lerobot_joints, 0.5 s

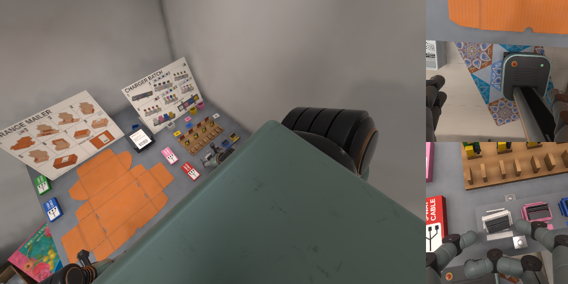R joints -34 7 116 0 -51 103, 344 -274 65, 51 -5 -86, -12 -99 -1, 21, tips 0 -33 141, 12 31 147, -12 -23 106. L joints -30 15 134 13 -102 100, 250 269 141, 0 0 -100, 0 -100 0, 126, tips 0 75 145, 12 -74 147, -12 -74 147. Torso joints 869. Base. Camera 98 -46 816, 36 -35 -86, -69 -72 0
{"right_j1.pos": -34.0, "right_j2.pos": 6.5, "right_j3.pos": 116.0, "right_j4.pos": -0.3, "right_j5.pos": -51.5, "right_j6.pos": 102.6, "right_grip.pos": 16, "right_thumb_x.pos": 0.0, "right_thumb_y.pos": -33.4, "right_thumb_z.pos": 141.4, "right_index_x.pos": 11.5, "right_index_y.pos": 31.4, "right_index_z.pos": 146.7, "right_middle_x.pos": -11.5, "right_middle_y.pos": -22.7, "right_middle_z.pos": 106.5, "left_j1.pos": -30.3, "left_j2.pos": 14.6, "left_j3.pos": 133.5, "left_j4.pos": 12.9, "left_j5.pos": -102.1, "left_j6.pos": 100.2, "left_grip.pos": 100, "left_thumb_x.pos": 0.0, "left_thumb_y.pos": 75.1, "left_thumb_z.pos": 145.4, "left_index_x.pos": 11.5, "left_index_y.pos": -74.1, "left_index_z.pos": 146.5, "left_middle_x.pos": -11.5, "left_middle_y.pos": -74.1, "left_middle_z.pos": 146.5, "t1.pos": 869.3, "forward.pos": 0.0, "left.pos": 0.0, "turn_left.pos": 0.0}

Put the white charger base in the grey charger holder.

{"right_j1.pos": -34.1, "right_j2.pos": 5.1, "right_j3.pos": 114.7, "right_j4.pos": -2.8, "right_j5.pos": -48.7, "right_j6.pos": 103.5, "right_grip.pos": 13, "right_thumb_x.pos": 0.0, "right_thumb_y.pos": -29.3, "right_thumb_z.pos": 139.0, "right_index_x.pos": 11.5, "right_index_y.pos": 30.7, "right_index_z.pos": 146.7, "right_middle_x.pos": -11.5, "right_middle_y.pos": -22.4, "right_middle_z.pos": 99.6, "left_j1.pos": -30.3, "left_j2.pos": 14.7, "left_j3.pos": 133.5, "left_j4.pos": 12.9, "left_j5.pos": -102.1, "left_j6.pos": 100.3, "left_grip.pos": 100, "left_thumb_x.pos": 0.0, "left_thumb_y.pos": 75.2, "left_thumb_z.pos": 145.4, "left_index_x.pos": 11.5, "left_index_y.pos": -74.1, "left_index_z.pos": 146.5, "left_middle_x.pos": -11.5, "left_middle_y.pos": -74.1, "left_middle_z.pos": 146.5, "t1.pos": 869.3, "forward.pos": -0.1, "left.pos": 0.1, "turn_left.pos": 0.0}
